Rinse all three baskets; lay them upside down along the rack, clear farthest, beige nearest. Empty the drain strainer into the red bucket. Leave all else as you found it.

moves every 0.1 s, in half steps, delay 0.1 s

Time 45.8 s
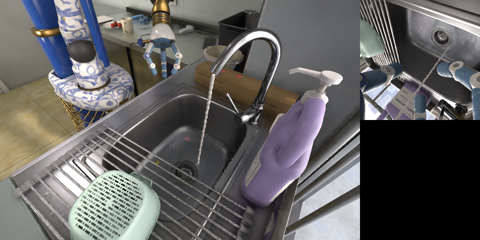C544 R488570380505576435583532545054t500465646i530517646m470518647e408494428

R522488602509516472500
R523490597511518473500
R529490594511518475500
R532492592511518475500e526506485
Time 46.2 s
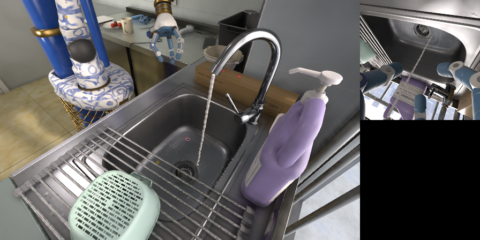C544 R493567404515577438594509534054t500465646i530517646m470518647e406493435

R535496587514520477500
R537496584516522478500
R541498584517524480500
R544500581519524482500
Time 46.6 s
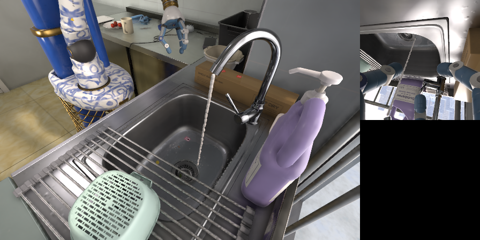C544 R501566422519580443598491519054t500465646i530517646m470518647e413495431

R550504576519524484500
R551506572521524484500
R555506571523526483500
R557506570524528485500
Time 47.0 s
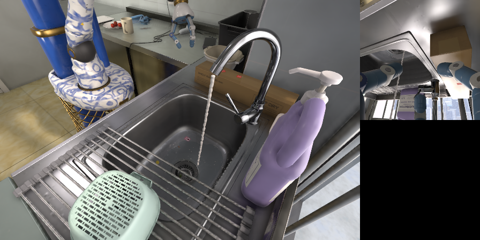C544 R511567438519585451597478499054t500465646i530517646m470518647e428500429

R558508568524528487500e569540509
R558510566526526485500
R558510568526526485500
R559508570526526485500
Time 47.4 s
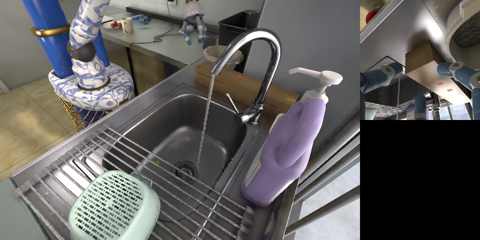C544 R523569453519591462592471474054t500465646i530517646m470518647e442508432

R558508568526526485500
R558508566526528485500
R558508568526528485500
R553508563522524486500
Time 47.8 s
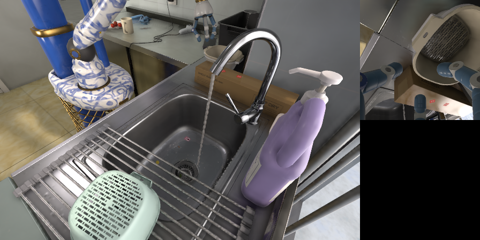C544 R535571468521594475581469451054t500465646i530517646m470518647e452517439

R534504540514514489500
hold
R502498500502500498500
hold
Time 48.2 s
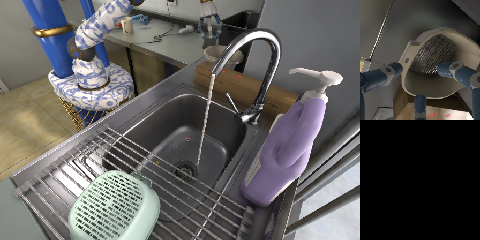C544 R541572475524595480575469441054t500465646i530517646m470518647e457522445

hold
R499528496507496507500t500502500i498499500m502498500e513514483
R499556494513494516500t500504500i496498500m504497500e523528473
R503560493514496520500t500504500m504497500
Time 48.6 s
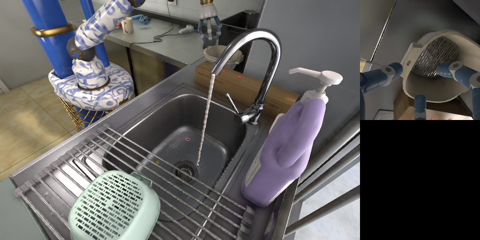C544 R541576475521596484577473441052t500466646i529517646m471517647e458523444

R504546497513498516500t500504500i496498500m505497500
R502532498508500511500t500504500i496497500m505497500
R502518498t500504500m505497500
R500508500t500504500i496497500m505497500
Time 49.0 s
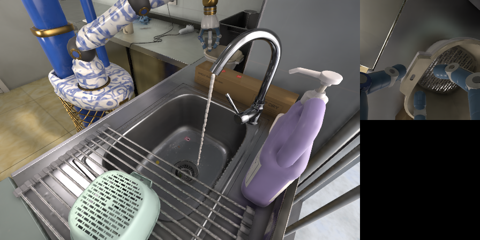C544 R541585474512599491579486441040t500471646i524514646m476514647e463529441

Rt500504500i496498500m505497500
Rt500504500i496498500m505497500
Rt500504500i496498500m505497500
Rt500504500i496498500m505497500
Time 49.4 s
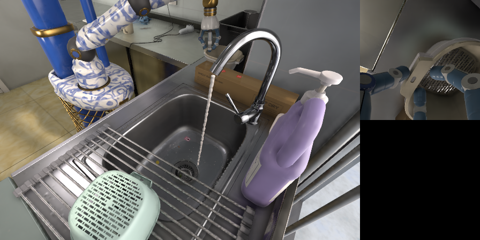C544 R541585474511599491579486441030t500476646i520512646m482510647e463530441

Rt500504500i496498500m505497500
Rt500499500i496498500m505497499
Ri496498500m506496499
Ri496497500
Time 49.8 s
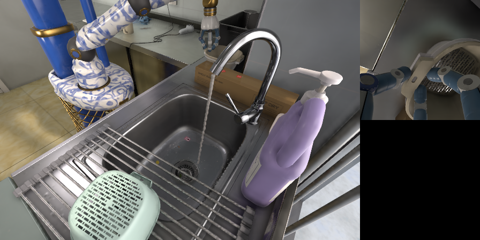C544 R541585474512599491579486441023t500477647i516510647m486509647e463530441

Ri496497500m505497500
Ri496497500m505497500
Ri496497500m500499500
Ri495497500
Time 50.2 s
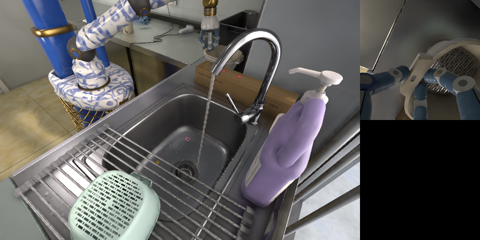C544 R541585474512599491579486441017t500475647i512507647m491506648e463530441

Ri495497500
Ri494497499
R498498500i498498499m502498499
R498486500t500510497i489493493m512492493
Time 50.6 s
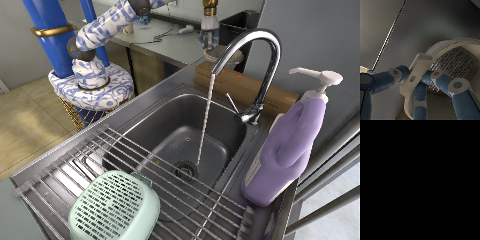C544 R541585474512599491579486441015t500475647i508506648m490507647e463530441

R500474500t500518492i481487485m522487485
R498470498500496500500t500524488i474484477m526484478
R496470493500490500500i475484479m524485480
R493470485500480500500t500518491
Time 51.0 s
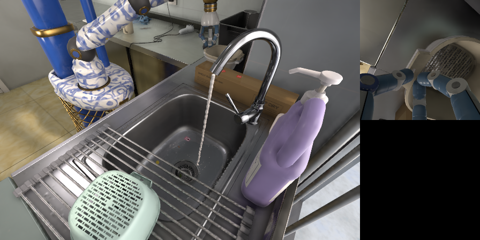C544 R541581474512599491580486442004t500481644i505502645m495502644e462529442

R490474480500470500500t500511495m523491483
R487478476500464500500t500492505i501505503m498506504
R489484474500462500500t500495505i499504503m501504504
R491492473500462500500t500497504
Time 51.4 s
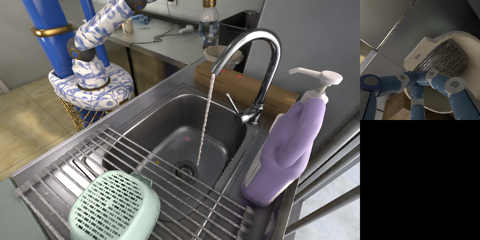C544 R539575470513599494591485461002t500486644i506500645m494500645e460525438

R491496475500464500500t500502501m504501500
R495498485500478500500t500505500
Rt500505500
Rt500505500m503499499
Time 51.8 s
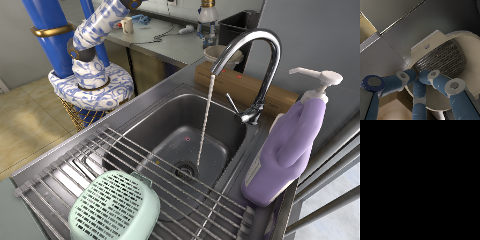C544 R538575466514599497597485480003t500486646i507503648m494503648e457522431

Rt500502500i502503499m497503499
R504504507500512500500t500495500i507506499m492505499
R508510519500528500500t500489500i512508499m488508499
R510512529500538500500t500484500i516509500m484509500
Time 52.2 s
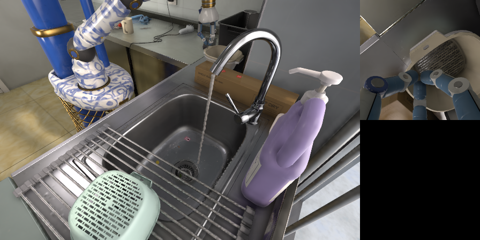C544 R538575467514599496596486475008t500487646i510506647m490505646e457523432

R510512529500540500500t500484500i516509500m484509500
R509512527500540500500i511506500
R509514525500540502500m494504500
R508518519500528500500
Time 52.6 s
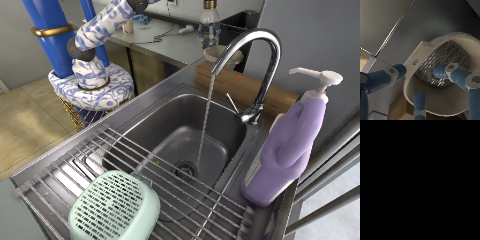C544 R540578472512599493586486451042t500470647i525514647m475514646e460526440

R504522507
R500522500
R500522500
R500522500
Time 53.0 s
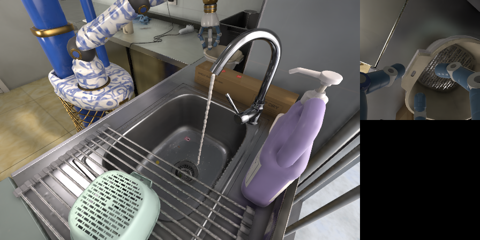C544 R541583474511599491580486441047t500469647i527516647m473516646e462529443

R500518500
hold
R500502500
hold
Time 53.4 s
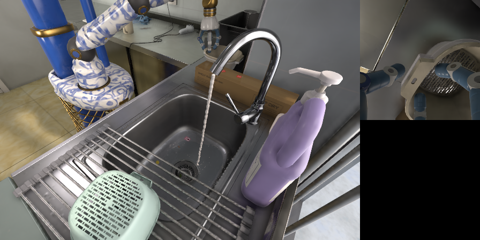C544 R541586475511599491580486441047t500469647i527516647m473516646e462529442

hold
Rt500504500i496498500m504498500
R500500498t500505500
Rt500505500i496498500m504498500
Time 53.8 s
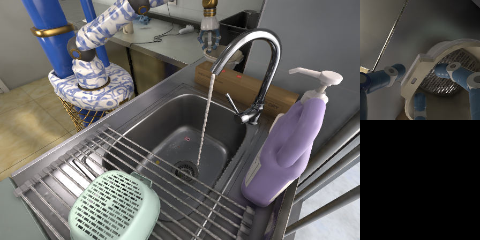C544 R541586475511599491580486441044t500470647i526515647m474515646e462529442

Rt500505500i496498500m504497500
Rt500505500i496498500m504497500
Rt500505500i496498500m504497500
Rt500502500i496497500m504498500
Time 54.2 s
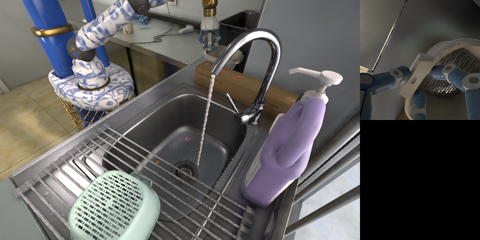C544 R541586474511599492580486441032t500477647i521513647m479512647e462529442

R500500500t500499500i496497500m504498500
Ri496497500m504498500
Ri495497500m504497500
Ri495497500m504497500
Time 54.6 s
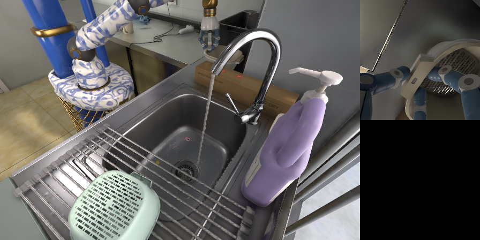C544 R541586474511599491580486441026t500476647i517510647m483510647e462529442

Ri495497500m505497500
Ri495497500m505497500
Ri495497500m505497500
Ri494496499m505496499
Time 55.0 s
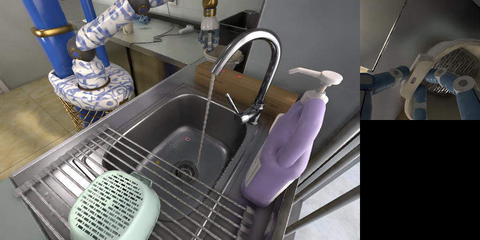C544 R541586474511599491580486441020t500476647i512508647m487508647e462529442

Ri499499499m506496499
Rm506496499
R500498500m506496499
R500488500t500502499i498498499m502498498
